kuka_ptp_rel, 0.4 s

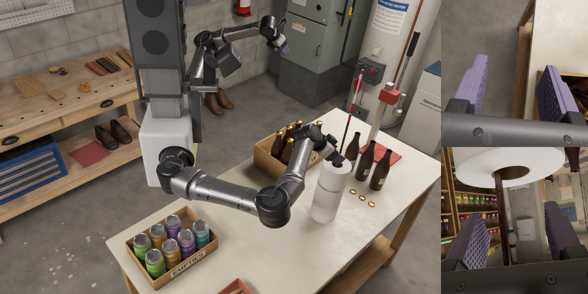R joints 97 32 -85 101 -125 70 -119, 639 -80 353, 74 18 -64, -24 97 0, 60. L joints -19 107 43 97 81 -89 -128, 480 575 472, 47 36 -81, 61 -79 0, 54. Torso joints 574. Base. Camera 242 -1130 1264, -3 76 -65, 100 4 -1

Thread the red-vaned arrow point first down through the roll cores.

R: PTP_REL {A1 0.27, A2 0.86, A3 0.15, A4 2.06, A5 0.06, A6 0.89, A7 0.93}
